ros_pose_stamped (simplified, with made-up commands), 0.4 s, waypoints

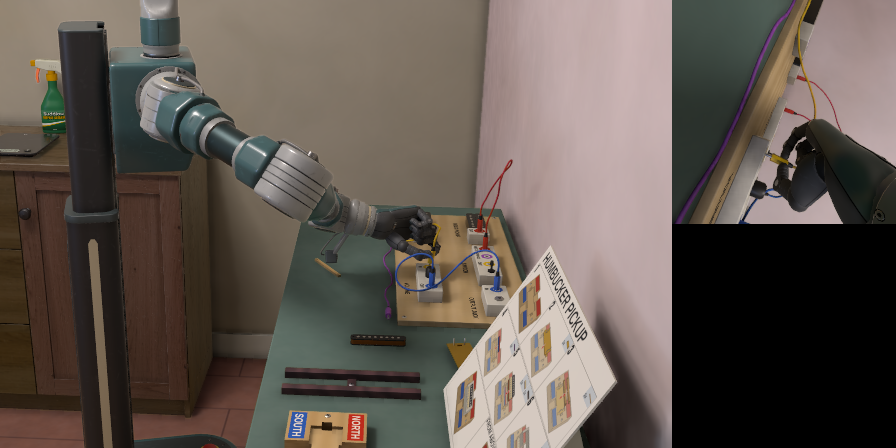R 545 -253 66, 64 -68 -35, 74 67 5, 0, tips 18 35 106, 20 55 108, 7 45 62, -10 43 56, -22 42 51. Base. Camera 1 -1805 713, 20 92 -34, 98 -21 2
pose: {position: {x: 0.5451, y: -0.2532, z: 0.0658}, orientation: {x: 0.345, y: 0.746, z: -0.213, w: 0.529}}
gripper: {position: 0.0000}
thumb: {thumb_x: 0.0178, thumb_y: 0.0352, thumb_z: 0.1060}
index: {index_x: 0.0202, index_y: 0.0546, index_z: 0.1084}
middle: {middle_x: 0.0068, middle_y: 0.0455, middle_z: 0.0621}
ring: {ring_x: -0.0099, ring_y: 0.0430, ring_z: 0.0559}
little: {little_x: -0.0218, little_y: 0.0421, little_z: 0.0508}
base: {forward: 0.0000, left: 0.0000, turn_left: 0.000}

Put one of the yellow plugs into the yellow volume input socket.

pose: {position: {x: 0.5408, y: -0.2504, z: 0.0563}, orientation: {x: 0.348, y: 0.753, z: -0.210, w: 0.517}}
gripper: {position: 0.0005}
thumb: {thumb_x: 0.0205, thumb_y: 0.0522, thumb_z: 0.0961}
index: {index_x: 0.0230, index_y: 0.0377, index_z: 0.0966}
middle: {middle_x: 0.0068, middle_y: 0.0455, middle_z: 0.0614}
ring: {ring_x: -0.0102, ring_y: 0.0433, ring_z: 0.0555}
little: {little_x: -0.0214, little_y: 0.0422, little_z: 0.0508}
base: {forward: 0.0000, left: 0.0001, turn_left: 0.000}
